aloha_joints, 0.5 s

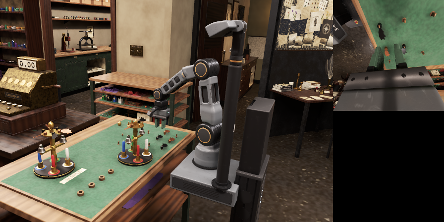R joints 16 4 125 -1 52 -106, 388 -97 150, 0 -1 -100, 100 1 0, 28. Torso joints 526. Base. Camera -301 1276 731, 41 -86 -30, -90 -44 4
[0.281, 0.065, 2.178, -0.011, 0.899, -1.853, 0.30, 0.526, 0.000, 0.000, 0.000]

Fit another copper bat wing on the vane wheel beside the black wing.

[0.474, 0.248, 2.247, 0.000, 0.642, -2.054, 0.30, 0.526, 0.000, 0.000, 0.000]
